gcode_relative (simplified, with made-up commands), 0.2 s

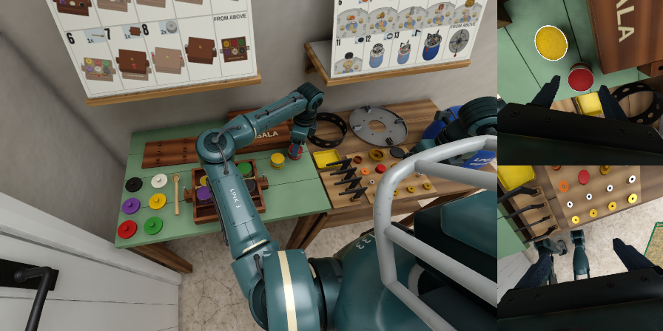R 320 -201 154, 0 0 -100, 0 -100 0, 110. L 507 83 69, 0 0 -100, 92 -40 0, 68. Base. Camera 33 263 686, 54 -1 -84, -6 -100 -3

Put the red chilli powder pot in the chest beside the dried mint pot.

T2 G91 G1 X-0.2 Y-0.3 Z-3.3
